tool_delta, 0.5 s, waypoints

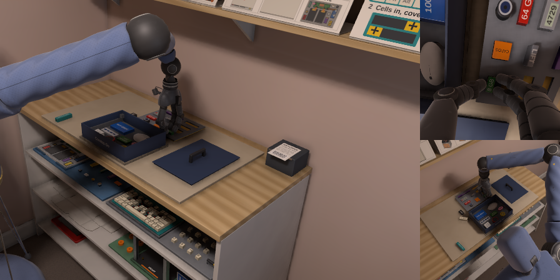R -116 733 1474, 0 100 0, 58 0 81, 16, tips 0 -19 176, 15 22 178, -15 18 178. Base. Camera 782, 3 47 88, 100 -7 0

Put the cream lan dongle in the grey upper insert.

R500500500500500500510t500495500i500502500m500506500 B500500500
